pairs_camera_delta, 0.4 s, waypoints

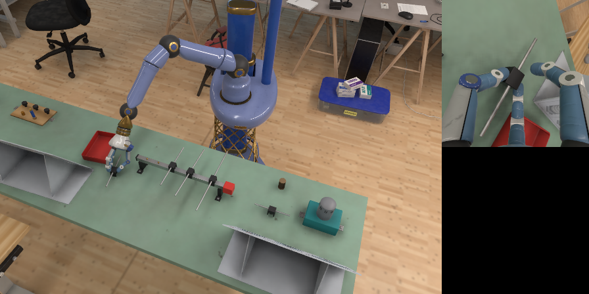R -458 90 1544, -28 96 10, -94 -24 -24, 32, tips 0 -19 147, 29 17 147, -14 14 151. Base. Camera 1249, 1 -67 -74

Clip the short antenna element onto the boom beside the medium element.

position x=+2 y=-20 z=-44 rotation rx=+0.0 ry=+1.4 rz=+0.5 grip=-15 thumb thumb_x=+0 thumb_y=+11 thumb_z=-5 index index_x=+0 index_y=+0 index_z=+0 middle middle_x=+9 middle_y=-13 middle_z=-5 | base forward=+0 left=+0 turn_left=+0.0
